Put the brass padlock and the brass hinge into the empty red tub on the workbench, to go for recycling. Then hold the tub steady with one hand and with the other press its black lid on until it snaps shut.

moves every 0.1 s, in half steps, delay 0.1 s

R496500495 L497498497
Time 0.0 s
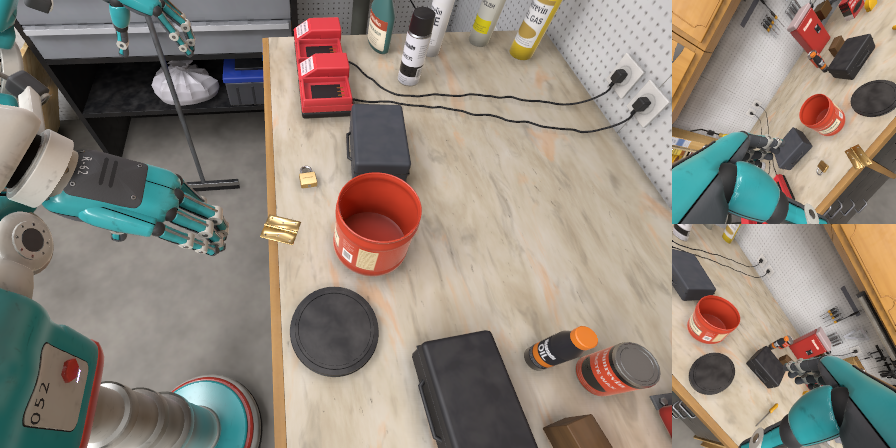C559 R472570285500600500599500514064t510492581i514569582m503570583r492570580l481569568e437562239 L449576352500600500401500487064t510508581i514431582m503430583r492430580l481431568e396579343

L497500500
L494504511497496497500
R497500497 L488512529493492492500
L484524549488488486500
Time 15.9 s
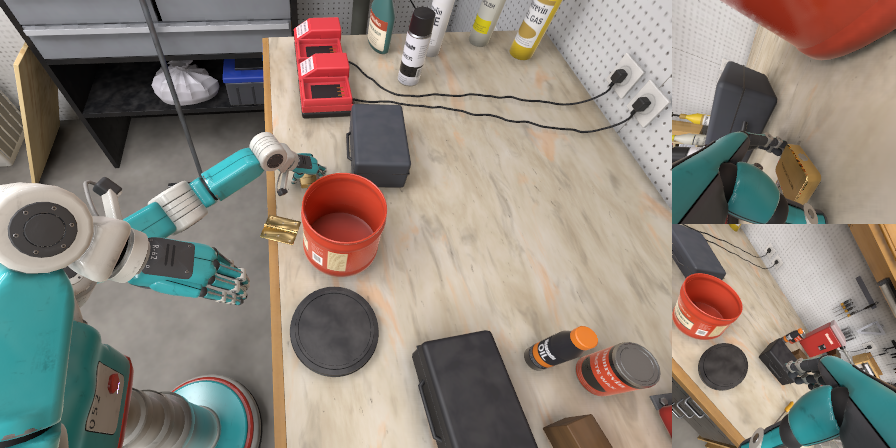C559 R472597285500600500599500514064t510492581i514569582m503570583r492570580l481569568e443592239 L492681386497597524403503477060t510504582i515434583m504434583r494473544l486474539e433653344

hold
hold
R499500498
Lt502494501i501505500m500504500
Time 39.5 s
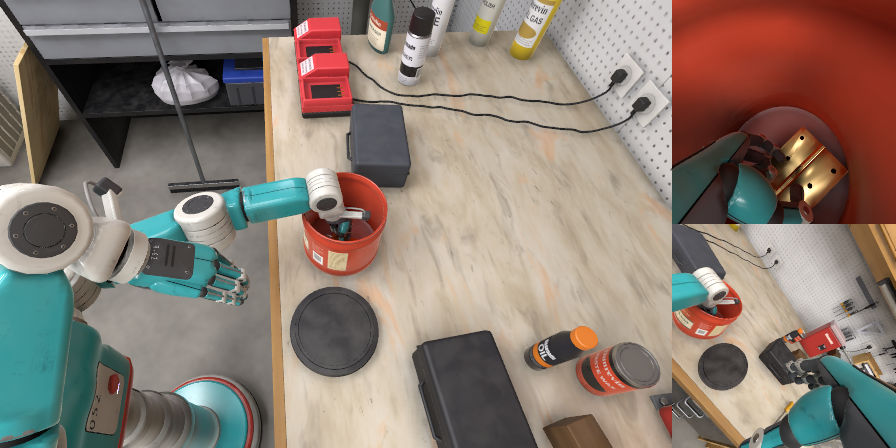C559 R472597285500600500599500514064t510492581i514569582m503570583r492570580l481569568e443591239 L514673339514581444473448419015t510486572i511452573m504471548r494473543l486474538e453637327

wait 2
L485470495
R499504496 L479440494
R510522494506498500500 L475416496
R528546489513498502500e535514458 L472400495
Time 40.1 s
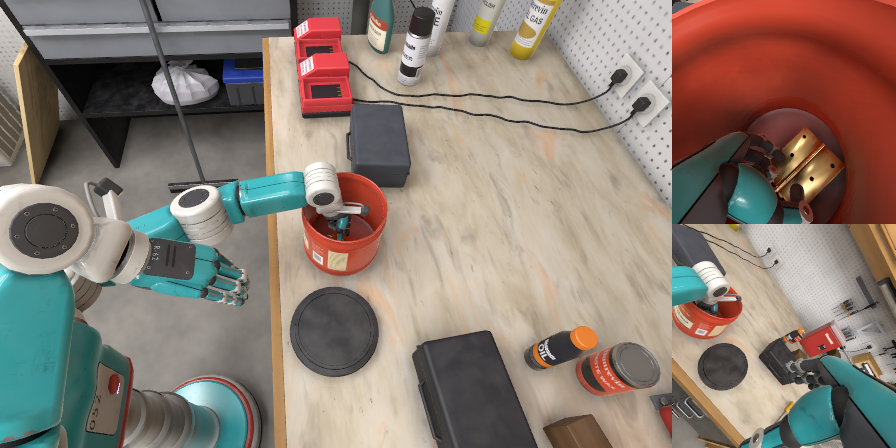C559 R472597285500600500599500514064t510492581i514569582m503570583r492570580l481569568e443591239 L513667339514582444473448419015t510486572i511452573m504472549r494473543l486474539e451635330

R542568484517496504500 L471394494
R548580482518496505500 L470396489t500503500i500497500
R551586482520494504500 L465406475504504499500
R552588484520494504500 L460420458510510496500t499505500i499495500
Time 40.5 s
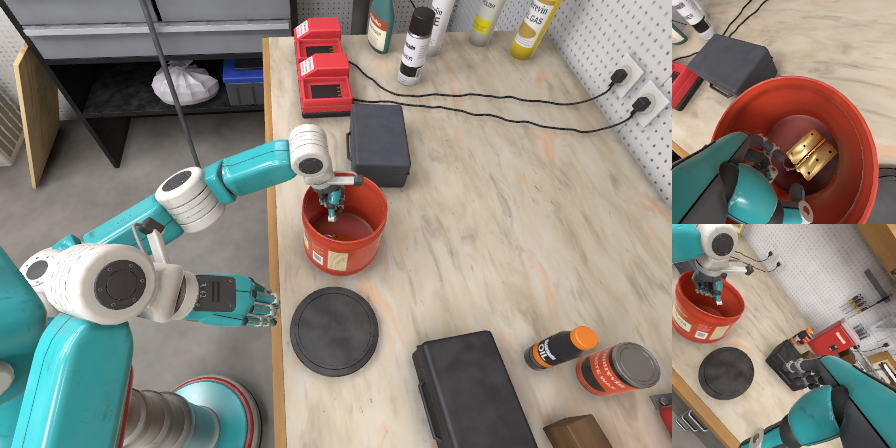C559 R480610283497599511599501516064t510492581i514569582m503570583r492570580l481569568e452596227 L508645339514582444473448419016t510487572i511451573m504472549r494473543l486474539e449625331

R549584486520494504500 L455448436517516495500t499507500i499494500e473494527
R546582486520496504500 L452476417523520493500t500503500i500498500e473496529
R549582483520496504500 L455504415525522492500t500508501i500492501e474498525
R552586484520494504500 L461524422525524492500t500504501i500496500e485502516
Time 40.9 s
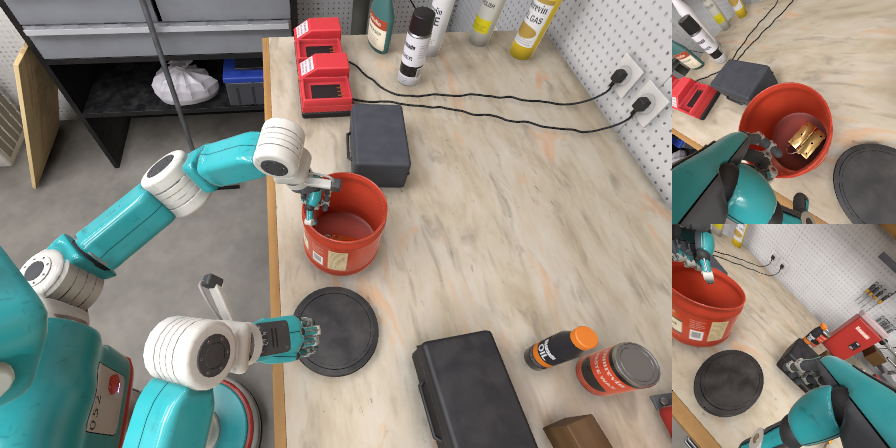C559 R492629281493597525598502520064t510492581i514569582m503570583r492570580l481569568e461607217 L500633327512587453463460416025t510493572i510446573m504472549r494473543l486474539e443622336

R553588485521494503500 L471546440525524492500t500509504i500490504
R553588485521496503500 L480568456526526490500t500505503i500494503
R552588484520496504500 L488586474526526490500t500507504i500493504
R552586484520496504500 L491598487527524492500
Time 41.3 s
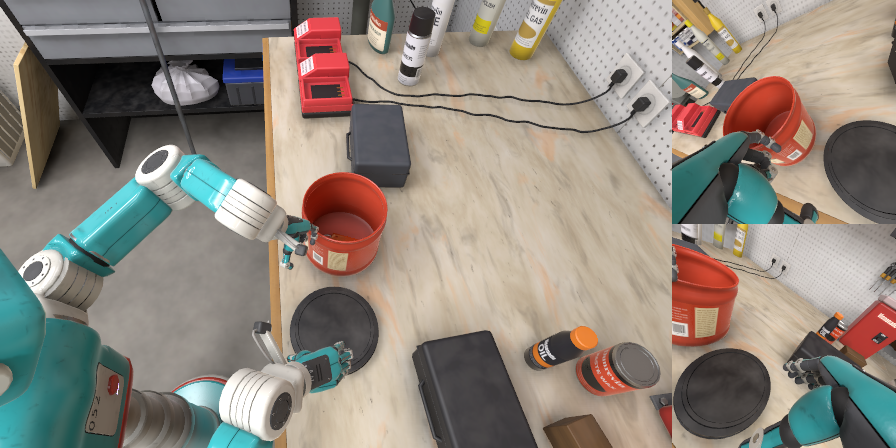C559 R503647278489592539597501525064t510492581i514569582m503570583r492570580l481569568e466621211 L494643314511594468446479418038t510501576i510436577m504472549r494473543l486474539e440626340

R549584486518496503500 L495602494525522492500t500505503i500496503
R543582489517496501500 L496600495522522492500
R527572492511496501500 L496582498514514495500t500502501e498530501
R509556495506498500500 L496560498507506499500
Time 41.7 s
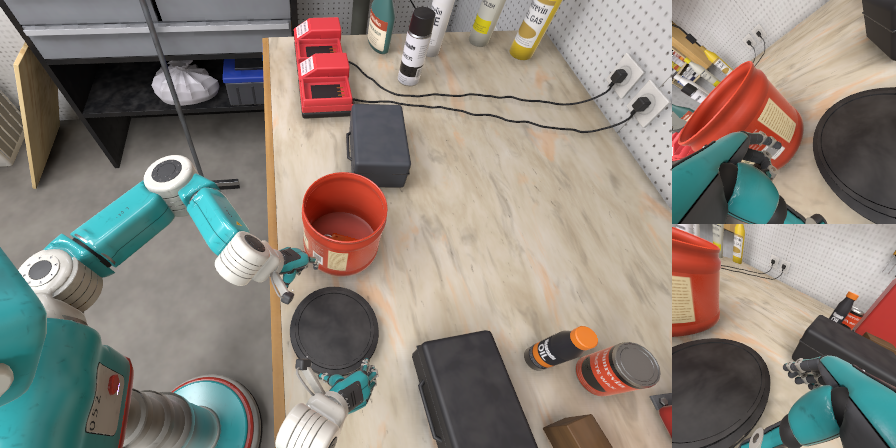C559 R514666276485585550596500528064t510492581i514569582m503570583r492570580l481569568e468635210 L493665313513598484432497427046t510507579i510431580m504472549r494473543l486474539e438635343

R497532497 L496534498
hold
L499500498
hold
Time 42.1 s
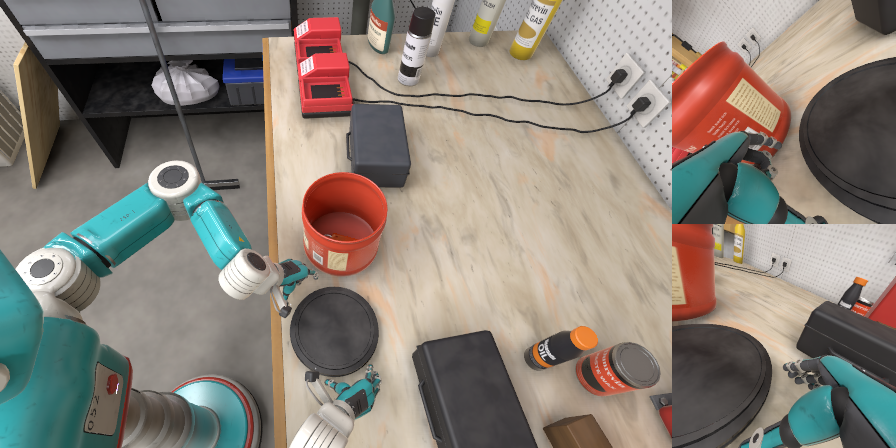C559 R516674275484584552596500529064t510492581i514569582m503570583r492570580l481569568e468639211 L493673313513598487430500429047t510507579i510431580m504472549r494473543l486474539e437638343

hold
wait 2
R493496498
hold
R495498497
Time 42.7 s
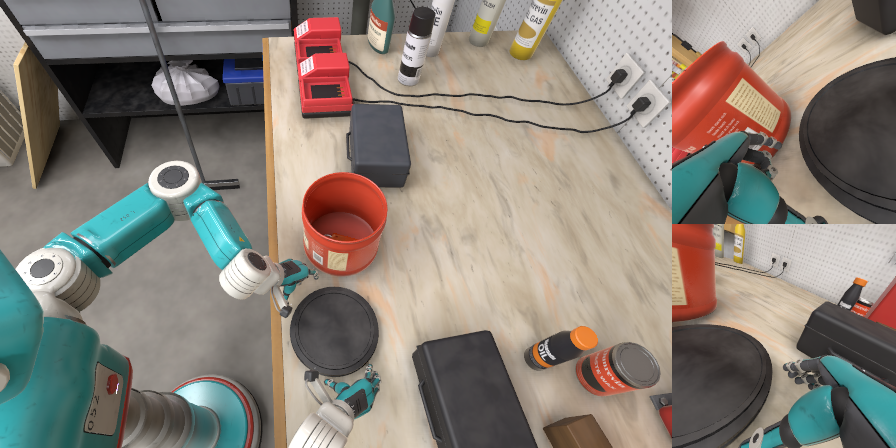C559 R516673275484584552596500529064t510492581i514569582m503570583r492570580l481569568e468639210 L493673313513598487430500428047t510507579i510431580m504472549r494473543l486474539e438638343

hold
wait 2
Ri499500500m500494500r500499500
Ri498500500m500480496r500484500l501493503
Ri497500500m501466483r501464489l503474503
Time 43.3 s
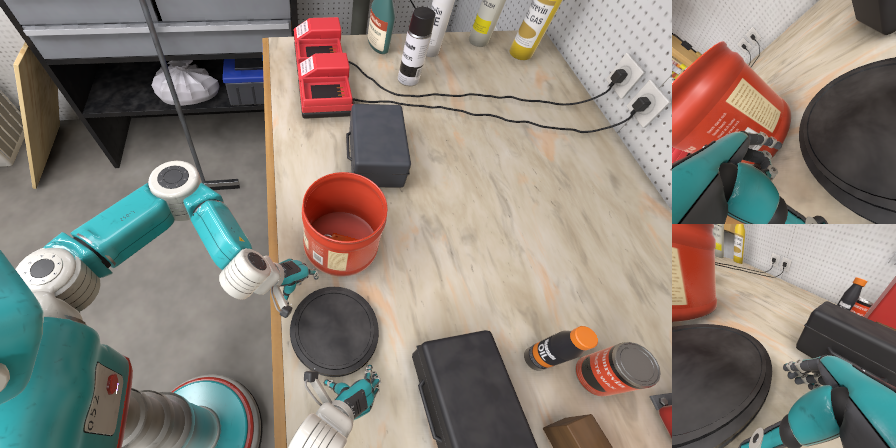C559 R516673275484584552596500529064t510492581i513569582m503566583r492569580l481568568e468639210 L493673313513598487430500428047t510508579i510431580m504472549r494473543l486474539e438638343

Ri497500500m501467469r501461472l505459489
Rm501480472r501474468l503466472
Rm500493484r501491477l502483471
Rm501499494l500498482
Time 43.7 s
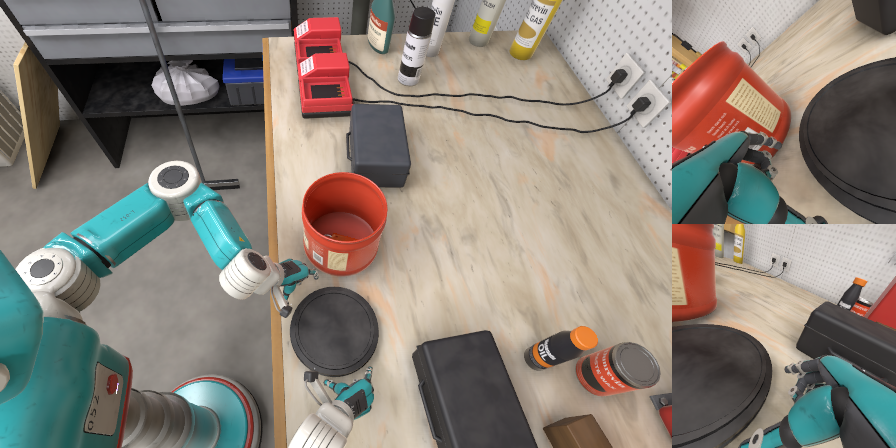C559 R516673275484584552596500529047t510492581i510569582m504529552r493527552l486525551e468639210 L493673313513598487430500428047t510508579i510431580m504472549r494473543l486474539e438638343

hold
R494504500m500500499r500500497l500501497 L497504497
R496522501 L499524498502502499500
R495538504 L500540497
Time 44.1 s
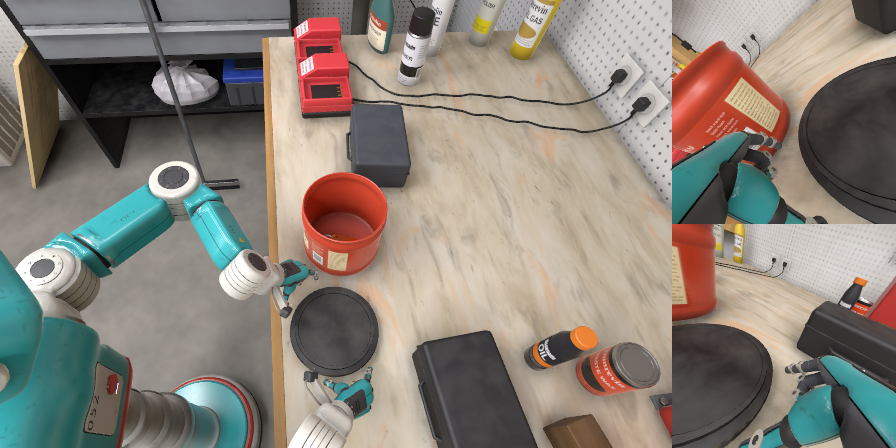C559 R516674275484584552596500529047t510492581i510569582m504529549r493526545l486526540e468639210 L493674313513598487430500429047t510508579i510431580m504472549r494473543l486474539e438638343

R494534508 L505534493
R492518512 L509518489
R492506515 L509506489
R492498512 L506498489
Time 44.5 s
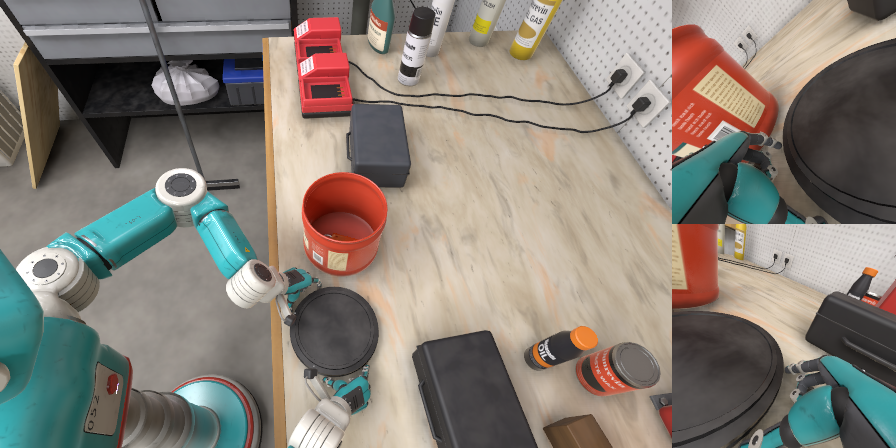C559 R515680278484584552596500529047t510492581i510569582m504529549r493526544l486526539e469643212 L495680312513598487429500429047t510508579i510431580m504472549r494473543l486474539e439641342

R492488507 L503488492
R491478502 L499478496
R493466501 L497466497t502501500
R494458500t502500500 L497458497t503501500
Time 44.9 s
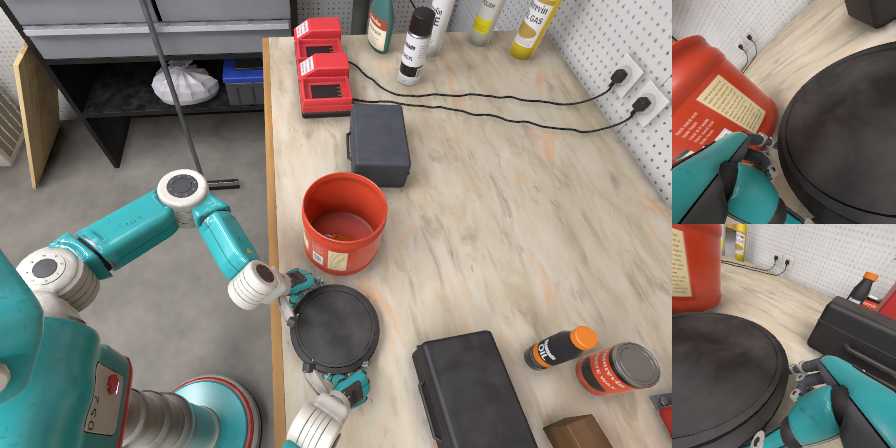C559 R515678279484584552596500529047t508492581i509570581m504529549r493526544l486526539e469642213 L496678311513598487430500429047t508507579i509430580m504472549r494473543l486474539e440641341

R494456500t503500500i502499501 L497456497t504501500i502501500
R496462498 L497462497
R496478498t504499500i502498501 L497476497t504501500
Lt504501501i502501501
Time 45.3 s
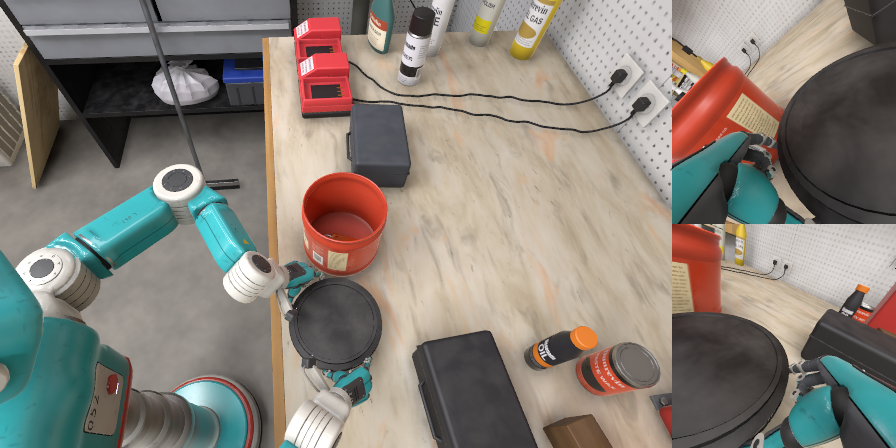C559 R515670279484584552596500529047t508493581i509571581m504529549r493526544l486526539e469638213 L495670311513598487430500429047t508508579i509430579m504472549r494473543l486474539e440637341

R494496500t504499500 Lt505501500
Rt504500500i502497501 Lt505501500
R494492500503502500500t505501500 L500492497i502502501
R492472497507504502500 L500470497500504500500t506501500i503502501
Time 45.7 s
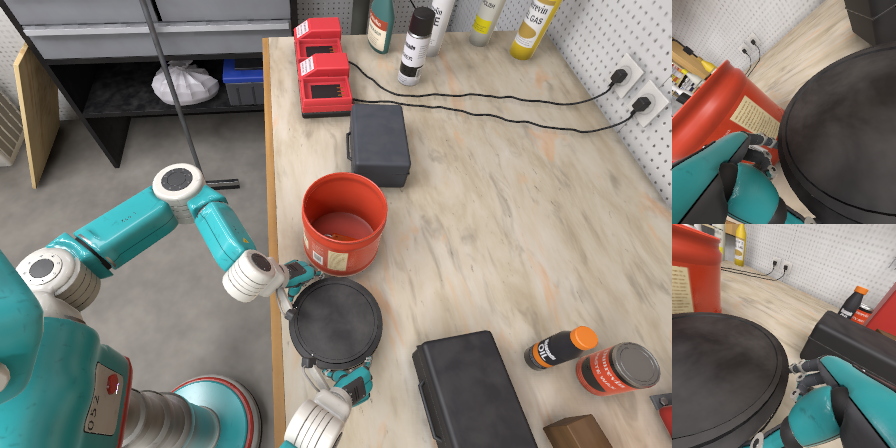C559 R515669279484584552596500529048t509492581i509570581m504529549r493526544l486526539e469637213 L496669311513598487430500429047t509508580i509430580m504472549r494473543l486474539e440637341

R490448495511506504500t505502501 L502446496501506502500
R488430492514508504500 L502426496503508503500e511464491
R488418492517510504500t506503502i503496502 L503416495504510502500e508458488
R486414493520512504500t506504501 L503410495504512502500e508458488
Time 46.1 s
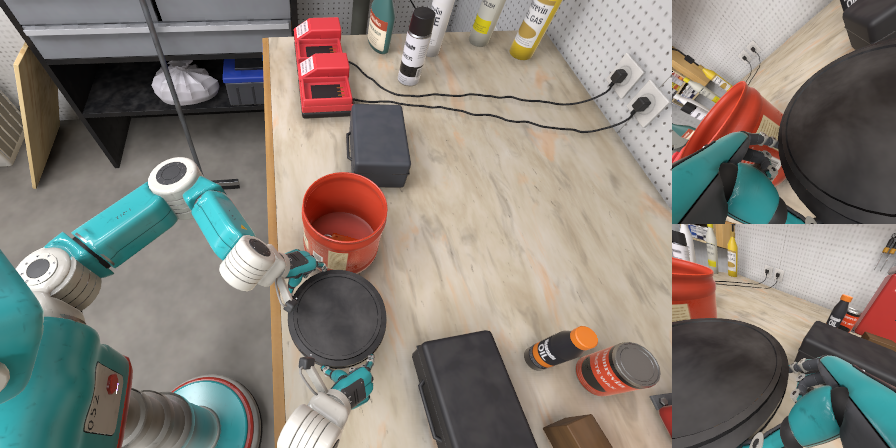C559 R514657278486579560597500524047t509493581i509571581m504529549r493526544l486526539e468634210 L496657311511599488426500432048t509508580i510430580m504472549r494473543l486474539e441633340

R487414501521512503500 L503412503503512503500e507460486
R487426522522512504500i502495502 L504422526504514505500t507501499
R487444549522512504500t506503501i502495502 L508438552505514503500
R491468572521512503500t506504501 L509466571504512502500i502503500
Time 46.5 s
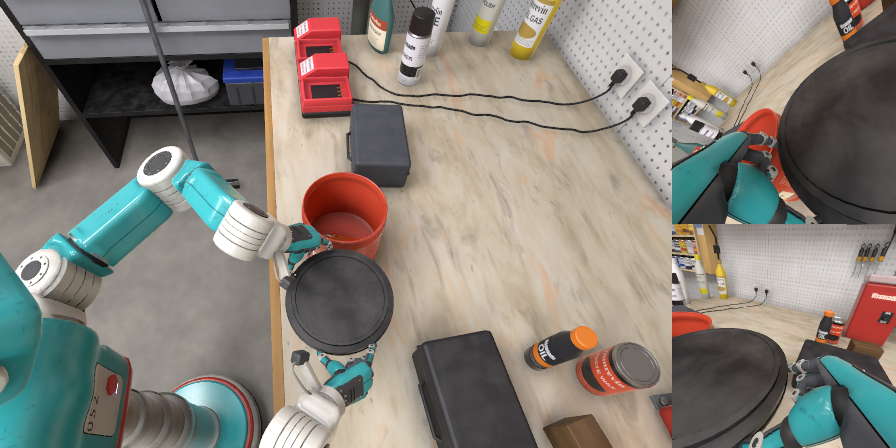C559 R512641280489569572599500515046t510494581i511571581m504529549r493526544l486526539e467628208 L498641315508599490421500439047t510508580i510430580m504472549r494473543l486474539e441624339

R492490584518510503500 L509488583503510500500
R493504589517510501500t506505501i501494502 L508500588503510503500t506501500
R493508589516510500500 L507504587504510502500i502503501
R493508589516510500500t506506502 L507504587504510502500
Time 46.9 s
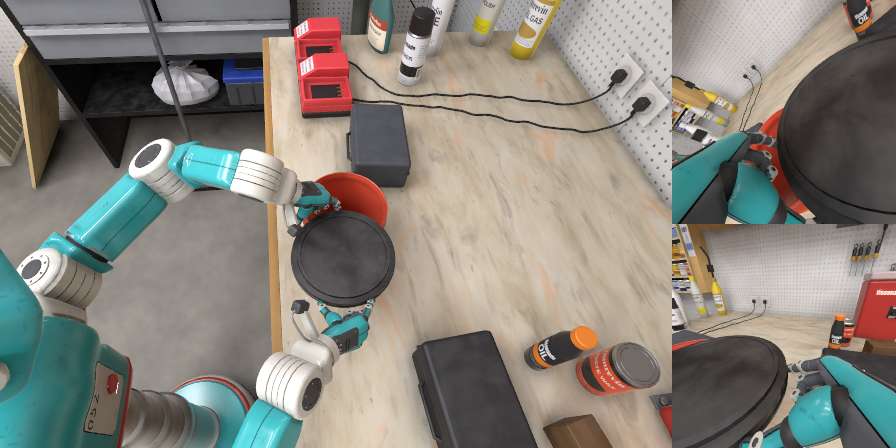C559 R512639297494559581600500507046t510494581i511571581m504529549r493526544l486526539e469627219 L500638333505600492416500445047t510508579i510430579m504472549r494473543l486474539e436624343

R491508587517508501500i501493502 L506504585504510502500i502504502
R493506586517508501500 L506504583503508500500
R493506580516508500500 L506504577503508500500
R491506566513508499500 L504504563504508502500t507501500i503504502
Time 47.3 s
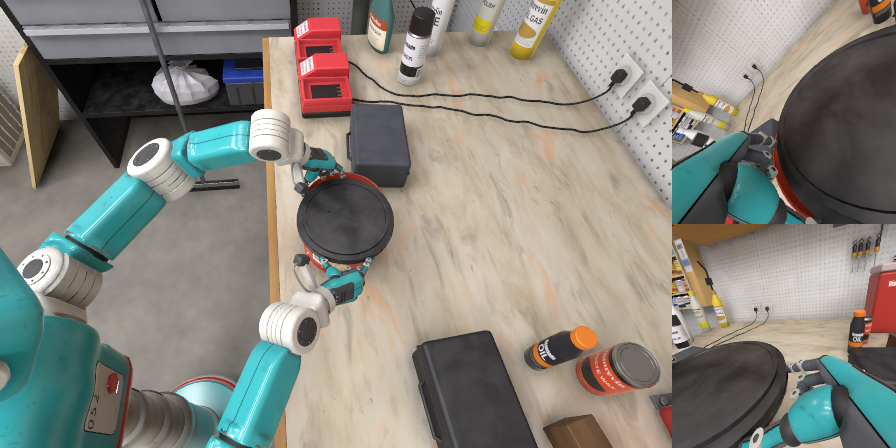C559 R512640316499549587600500501046t510494582i511570582m504529549r493526544l486526539e469629235 L502639352504600494413500451047t510507579i509430580m504472549r494473543l486474539e435626344

R491504548510506499500t506505501i500494502 L503502543
R491502524 L500498518
R492500507 L498498501502502499500
Rt506504501i501493502 Li503505501
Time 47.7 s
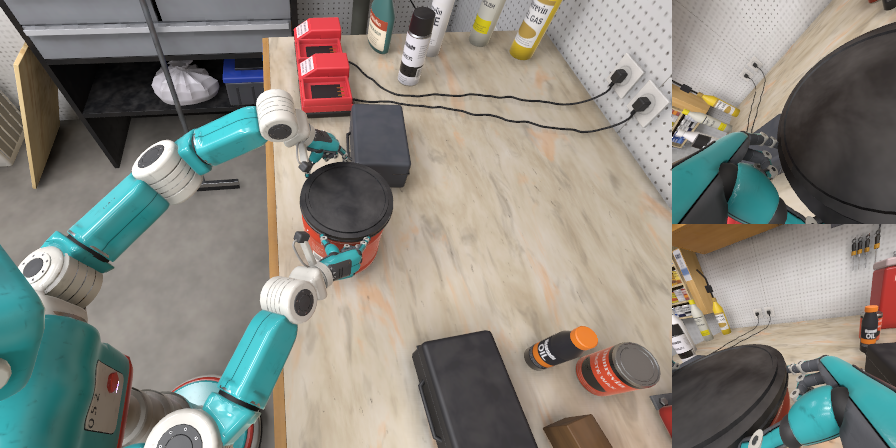C559 R512641325501545589600500498046t510493581i510570582m504529549r493526544l486526539e465631247 L503640361503600495412500453047t510508580i510430580m504472549r494473543l486474539e437625342

hold
R492502499 L496500493t507500500
R490506498 L495504491
R489510496t505505502 L492510488t507499500
R489512494 L494512487
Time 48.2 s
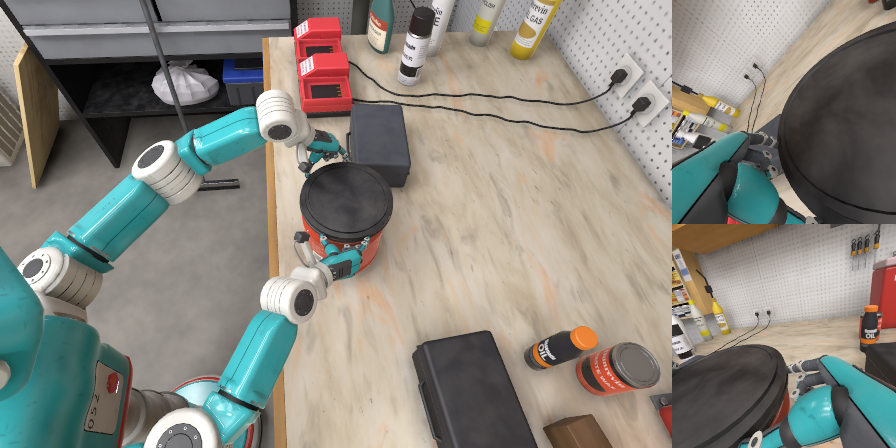C559 R512642324502545590600500498047t510493581i510569582m504529549r493526544l486526539e465632247 L503641361503600495411500454047t510508580i510431580m504472549r494473543l486474539e437625342

R489514494t506506502 L494512487t507499500
R489514496t506506501 L494512490t507499501
R492514499t506505501 L496512493t507499501
R492514499t506504501 L498514491t507498501
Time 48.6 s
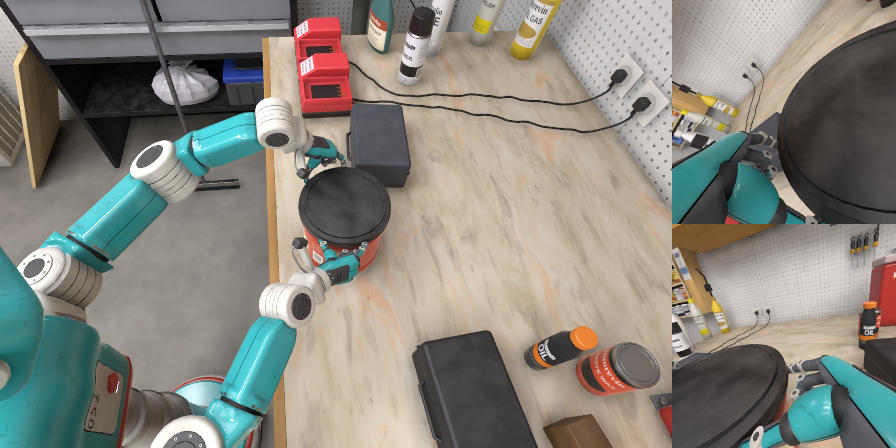C559 R511644324502544590600500498046t510493582i510569582m504529549r493526544l486526539e466633245 L502643361503600495411501454047t510507580i510430580m504472549r494473543l486474539e435627344

R493514498 L498514494i503505502
R495510494i501492502 L494512500t507497500
R494504487t505504501i500492502 L493508504
R494500481i500492502 L491504508t505496501i502506502
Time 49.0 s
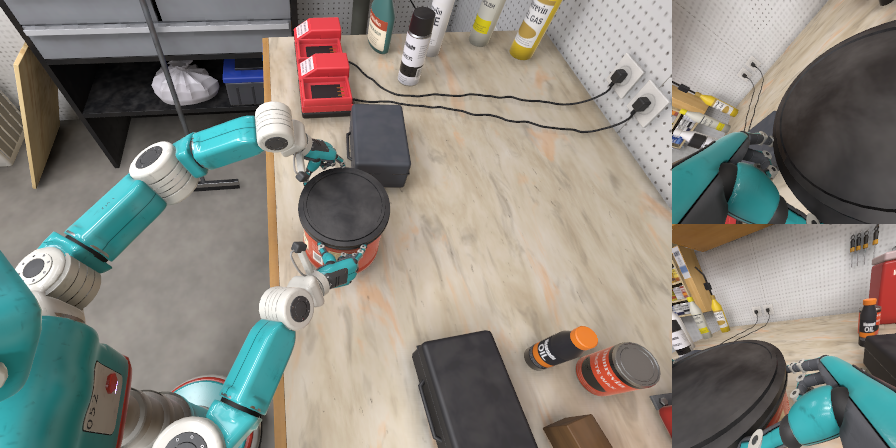C559 R511647323502544590600500498046t511494582i511569582m504529549r493526544l486526539e466635245 L502645361503600495411501454047t512508580i511430580m504472549r494473543l486474539e435628345

R494498481i500494501 L489500509
R495498486t498498500i499500500 Lt500497501i498499500
Rt495496499i499506499 Lt495502500i498496499
Rt495496499i499507498 L495498497t494503499i498496498
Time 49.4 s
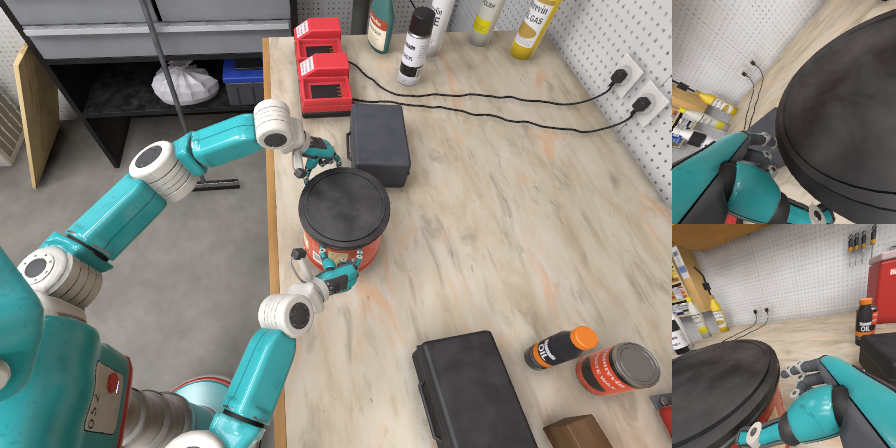C559 R511647321502544590600500498039t515497582i511562584m504529549r493526544l486526539e467635241 L501646363503600495411501454041t516504581i512435582m504472549r494473543l486474539e434629345

Ri500505499 Lt495503499
hold
Lt499501499
R495500494
R493502492 L495498494
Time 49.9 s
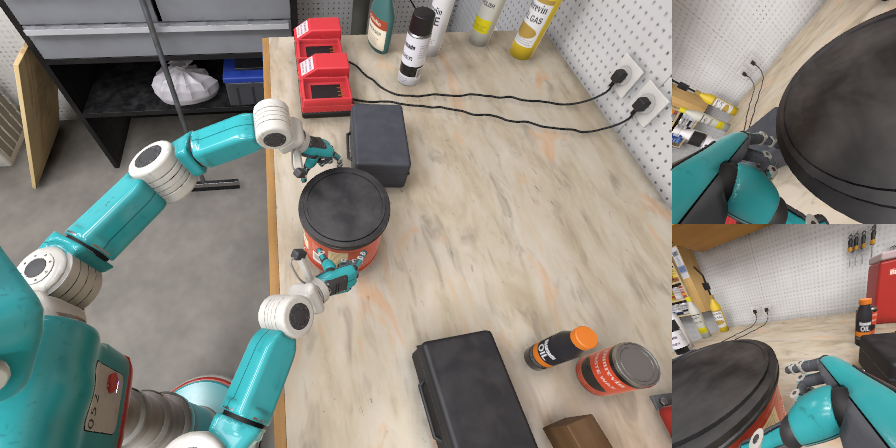C559 R511647321502544590600500498047t510493581i510569582m504529549r493526544l486526539e467635241 L501646363503600495411501454046t510507580i510431580m504472549r494473543l486474539e434629345

hold
hold
R496498498
R500498506
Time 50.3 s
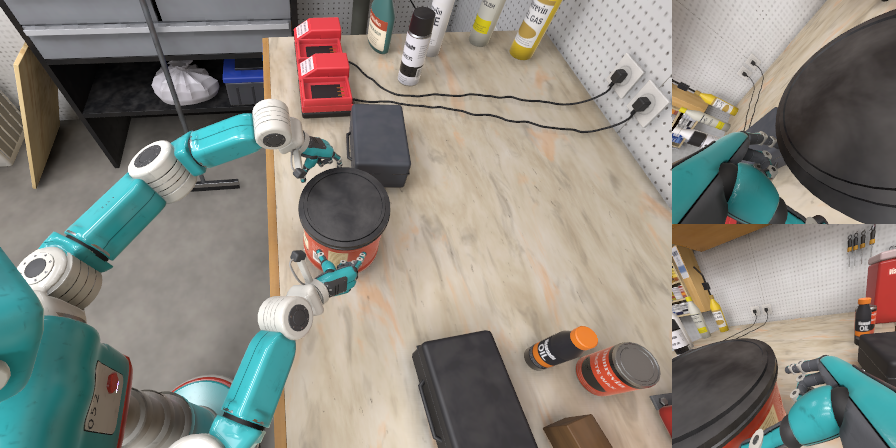C559 R510647320502544590600500498047t510493581i510569582m504529549r493526544l486526539e468635241 L501646363503600495411501454047t510507579i510431580m504472549r494473543l486474539e433629345

R502498514
R501498513
R497498505
R496498501
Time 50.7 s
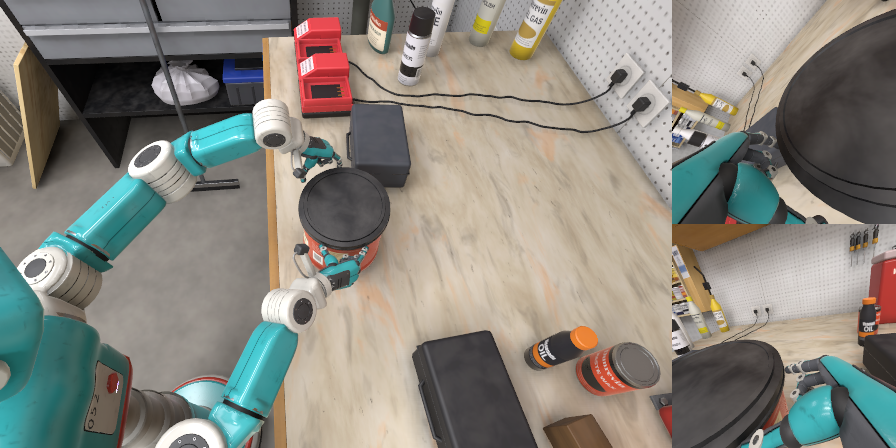C559 R512647323502544590600500498047t510493581i510569582m504529549r493526544l486526539e466635245 L501646363503600495411501454047t510507579i510431580m504472549r494473543l486474539e433629345

R494498500 L496498495
hold
R493500498
hold
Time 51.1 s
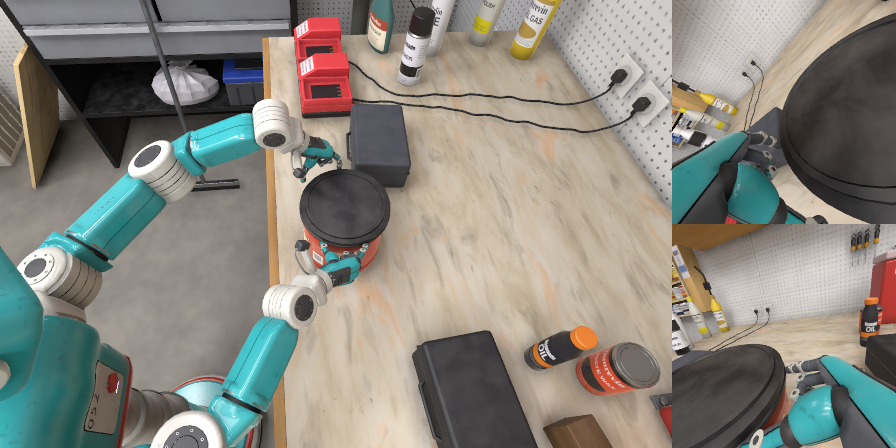C559 R512647324502544590600500498047t510493581i510569582m504529549r493526544l486526539e465635246 L501646363503600495411501454047t510507579i510431580m504472549r494473543l486474539e433629345

hold
R495498491t501500500
R495498488
R492500485
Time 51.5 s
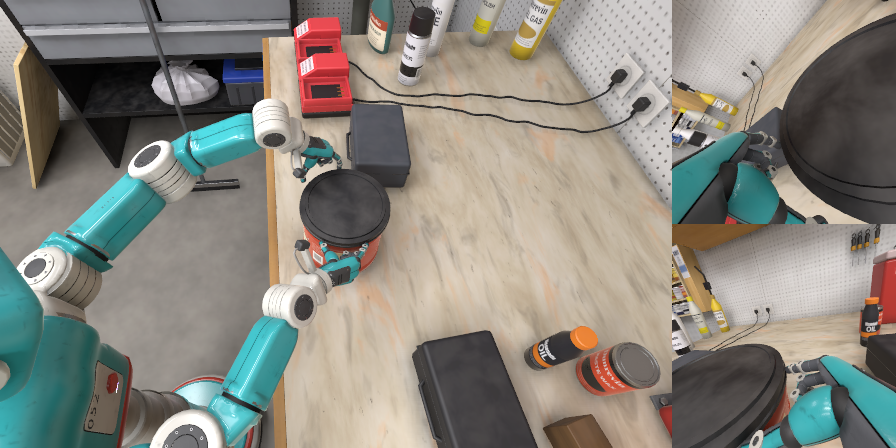C559 R512647324502544590600500498047t510492581i510569582m504529549r493526544l486526539e465635246 L501646363503600495411501454047t510507579i510431580m504472549r494473543l486474539e433629345

R494500484
R494500487
hold
hold
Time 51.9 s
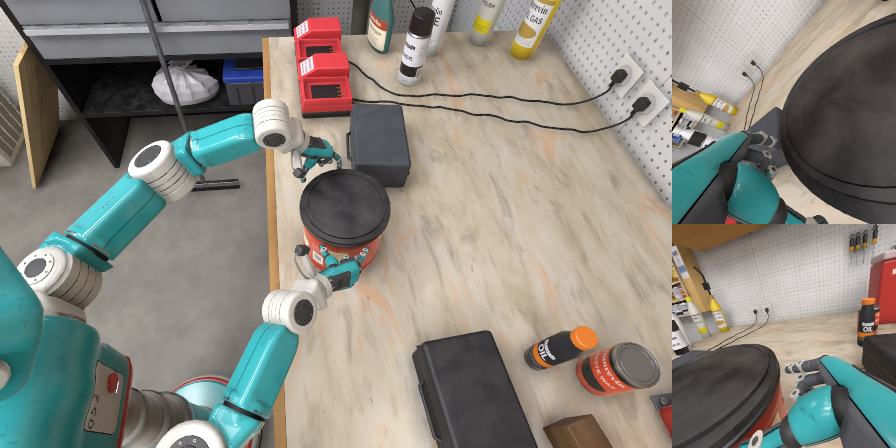C559 R512647322502544590600500498047t510492581i510569582m504529549r493526544l486526539e467635244 L501646363503600495411501454047t510507579i510431580m504472549r494473543l486474539e433629345

hold
R495516494510502499500 L496476493
R495536494518502500500 L501456486
R496546495523500499500 L518462460501500502500
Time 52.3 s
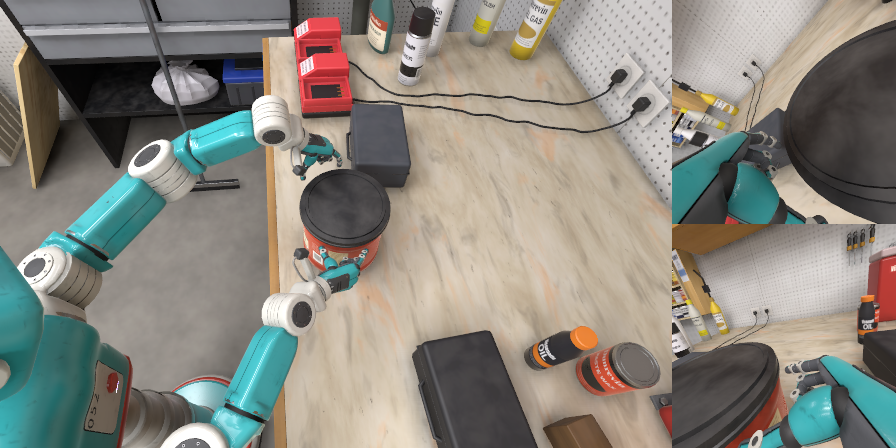C559 R512649322502540592600500497047t510492581i510569582m504529549r493526544l486526539e467636243 L501643363503600495411501454047t510507579i510431580m504472549r494473543l486474539e434628345

R496544498520500498500 L534482436505500503500e539478466
R497528508513500499500 L542494426507500505500
R495510518 L537500430505500503500
R493500517503500500500 L525510446
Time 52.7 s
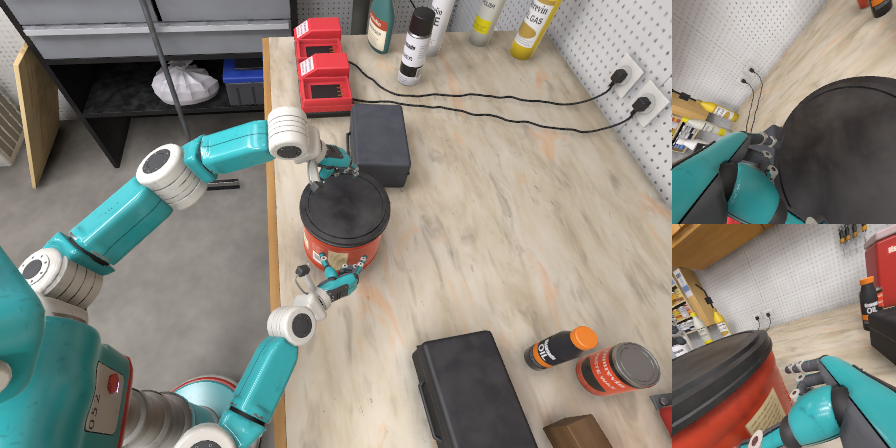C559 R512657324503529596600500497047t510492581i510569582m504529549r493526544l486526539e465647244 L509639350500600499411500454047t510507579i510431580m504472549r494473543l486474539e441623339

R494498511 L514516467503500500500
L504512483
hold
hold
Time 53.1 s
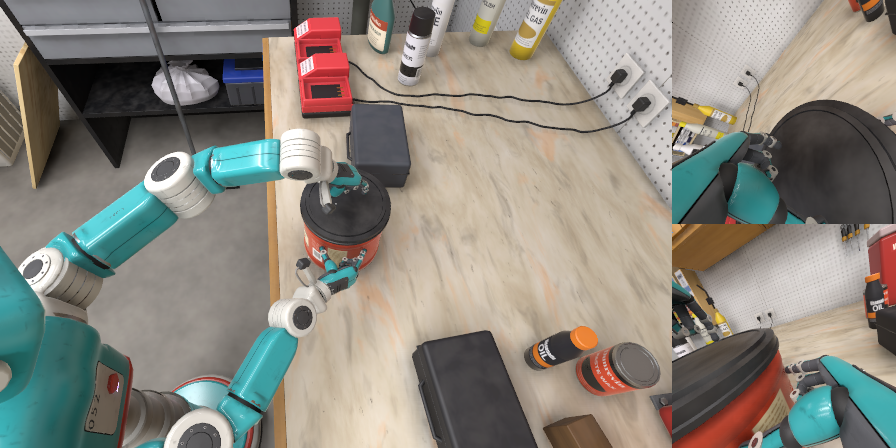C559 R512657327502528596600500497048t510491581i510569582m504529549r493526544l486526539e463646248 L512642345500600500411500454047t510507579i510431580m504472549r494473543l486474539e444624335

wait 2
Rt500502501 L495504497
L493510495
R495498497 L495510494
R494498500t501502501 L496508495
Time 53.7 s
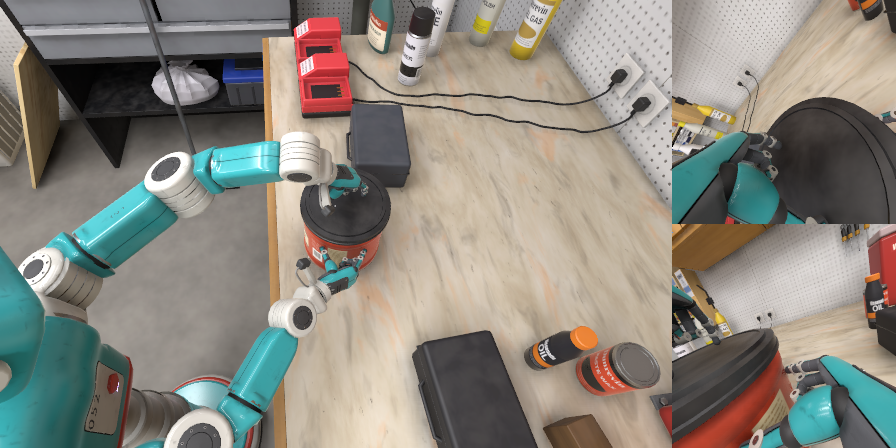C559 R512657327502528596600500497048t510492581i510569582m504529549r493526544l486526539e463646248 L512643345500600500411500454047t510507579i510431580m504472549r494473543l486474539e444625336

R496500501t501503501 L497510497
R497500500 L497514497
R497500500 L496516498t501501501i500500501
R498500501t502504501 L497520500i501500501
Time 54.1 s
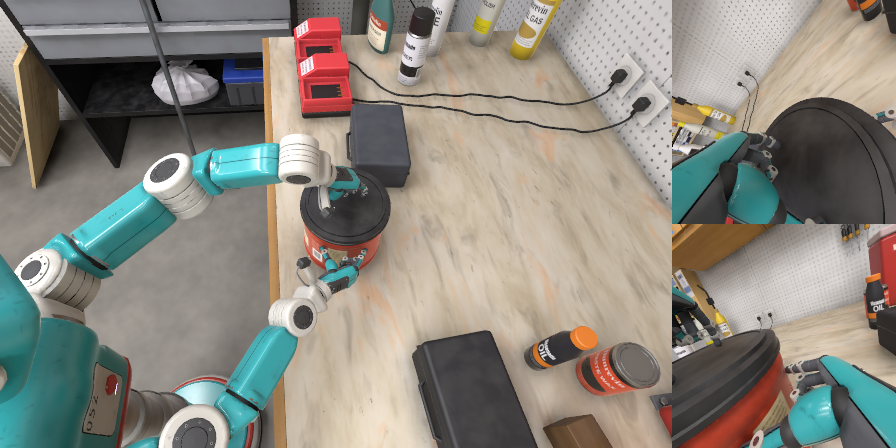C559 R512657327502528596600500497048t509491581i510569582m504529549r493526544l486526539e463645250 L512644344500600500411500454047t509507579i509430579m504472549r494473543l486474539e444625336

R498500501 L499522498
Rt502505502 L498526501
R498500501t502506502 L498526501t503502501i502501501
Rt503507502 Lt503499501
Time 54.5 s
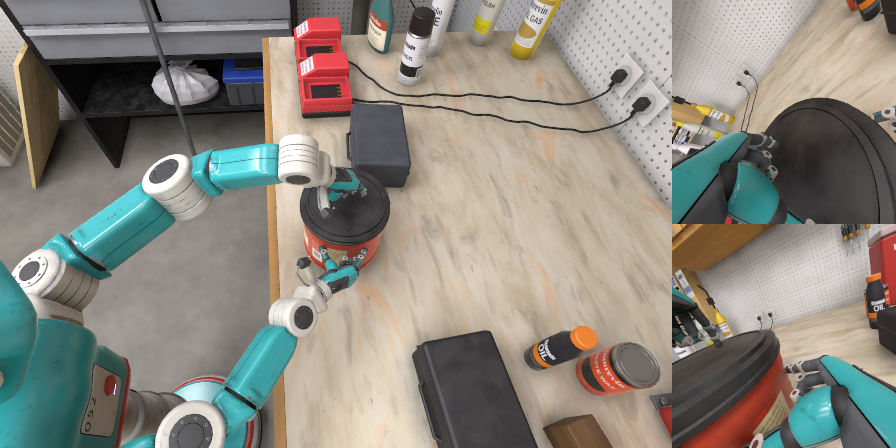C559 R512657327502528596600500498048t509491581i510570582m504529549r493526544l486526539e462645251 L511644344500600499411500454050t508510579i509429579m504472549r494473543l486474539e444625336

R499500498 L501516502i502503501
R498500494500500500500t503507502 L503510503t503495501i503504501
R496500490 L501502502
R494498487 L500494500t503494502i503504502
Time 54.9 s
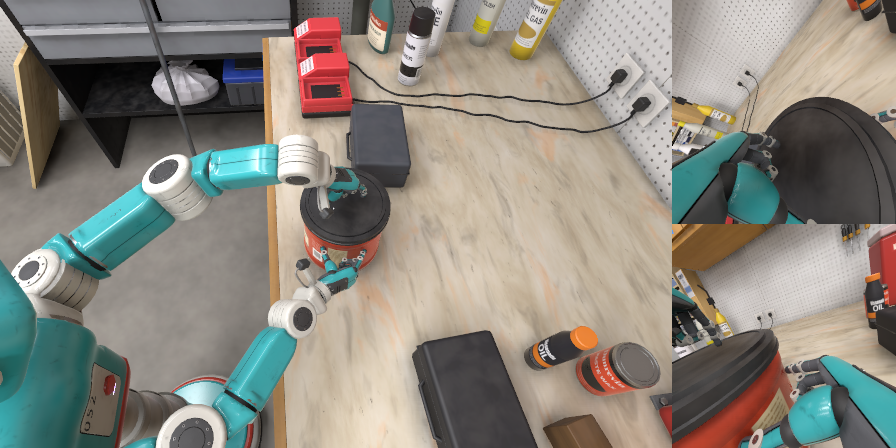C559 R512657326502528596600500498045t511495582i510569582m504529549r493526544l486526539e463645250 L512644344501600500411501454052t510512579i510429579m504472549r494473543l486474539e444625336

R494498487 L497484497t502493502i502504502
Rt499498499 L493478495t501495501
Rt498495499 L490474495t498500500i499499500
R492496494t498494499 L492478497t498502499
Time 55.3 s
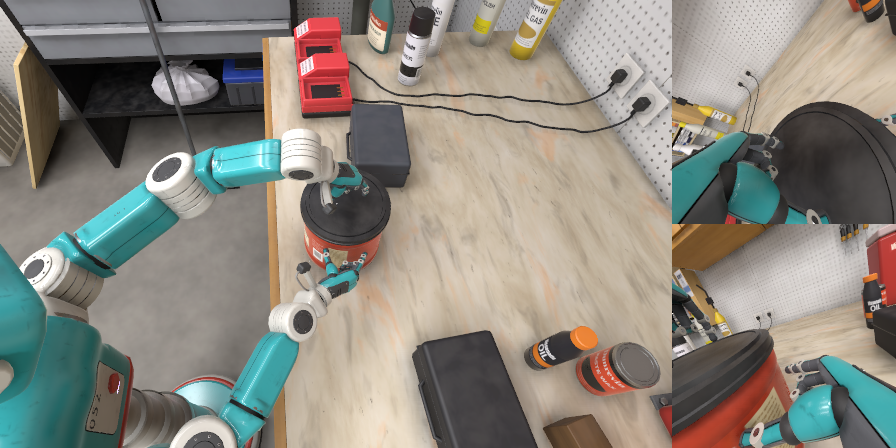C559 R512657325502528596600500498042t512497582i510569582m504529549r493526544l486526539e464647246 L512641345500600500411500454043t512505581i512433581m504472549r494473543l486474539e445624335

L495486497i498498499
Li499499499
hold
hold
hold
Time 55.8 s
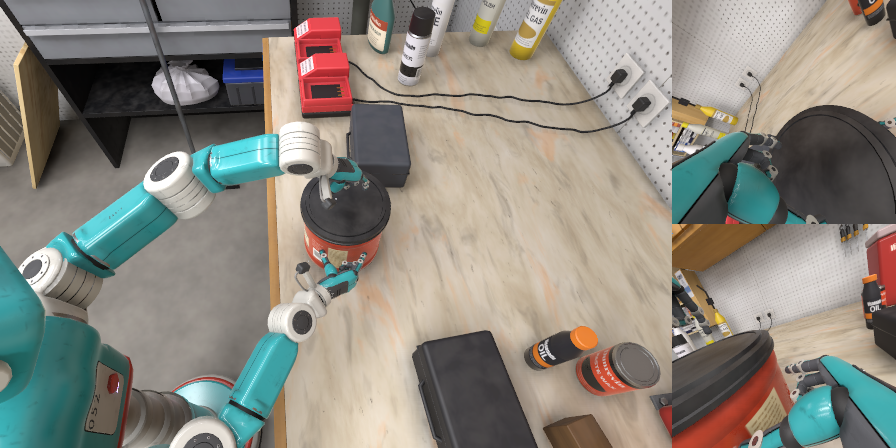C559 R512657325502528596600500498047t510492581i510569582m504529549r493526544l486526539e464647246 L512639345500600500411500454047t510507580i510431580m504472549r494473543l486474539e445622334

hold
hold
R493498495
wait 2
R493500495
hold
R494500484 L489500496497496497500
R494498463 L479498497495490491500
R495492440 L467498499491484487500
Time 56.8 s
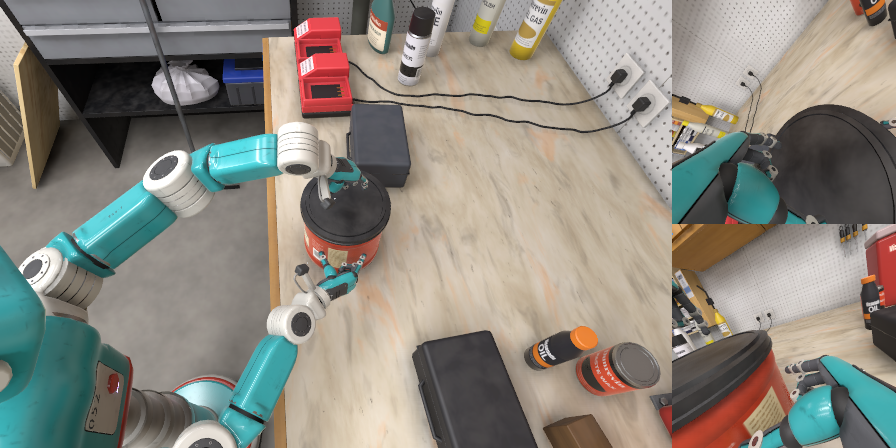C559 R512657323502528596600500498047t510492581i510569582m504529549r493526544l486526539e465647245 L511639345502600499412501452047t510507580i510431580m504472549r494473543l486474539e444623335

R499484423 L459498502488478484500
R500478418e516484422 L454498503489474481500
R500476421 L453498501487474479500
R502480432 L453498501487474479500
